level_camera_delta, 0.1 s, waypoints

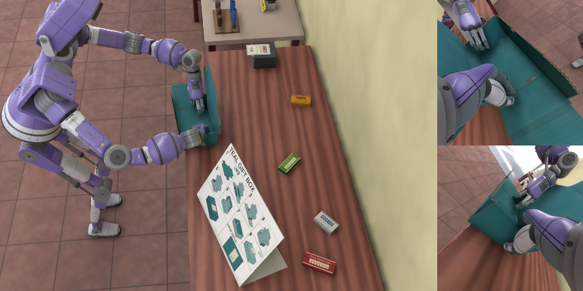R -92 1586 1264, 34 93 12, -11 -8 99, 14, tips 16 38 124, 21 67 125, 4 68 124, -12 69 121. L -142 1588 1509, -1 97 26, -17 -25 95, 25, tips 12 -43 123, 22 -55 124, 1 -111 123, -13 -107 121. Base. Camera 2399, -1 79 62, 100 2 0

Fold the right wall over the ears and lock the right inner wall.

R505502503501506483531t498477500i500517500m500515501r500513501 L497511504504501503485t500483493i499509497m503505503r500500500 B500500500
